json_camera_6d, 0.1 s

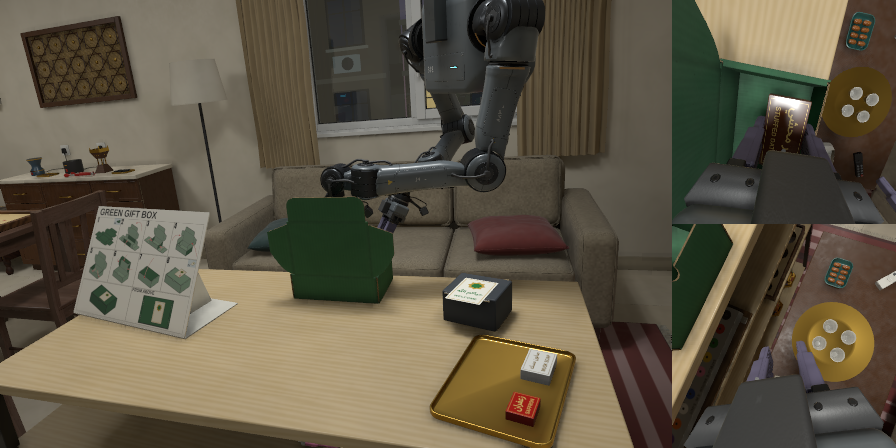R 142 46 1516, -40 91 14, -25 -25 94, 36. L -16 78 1316, -9 93 35, 33 -30 90, 52. Base. Camera 545, -10 -95 -29
{"right": {"position": [0.142, 0.046, 1.516], "rotation": [-0.882, -0.341, -0.325, -0.246, -0.253, 0.935], "gripper": 0.036}, "left": {"position": [-0.016, 0.078, 1.316], "rotation": [-0.941, -0.197, 0.276, 0.326, -0.301, 0.896], "gripper": 0.052}, "base": [0.000, 0.000, 0.000]}

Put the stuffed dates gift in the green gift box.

{"right": {"position": [0.142, 0.046, 1.516], "rotation": [-0.883, -0.340, -0.324, -0.246, -0.253, 0.936], "gripper": 0.036}, "left": {"position": [-0.018, 0.082, 1.318], "rotation": [-0.939, -0.201, 0.277, 0.329, -0.304, 0.894], "gripper": 0.048}, "base": [0.000, 0.000, 0.000]}
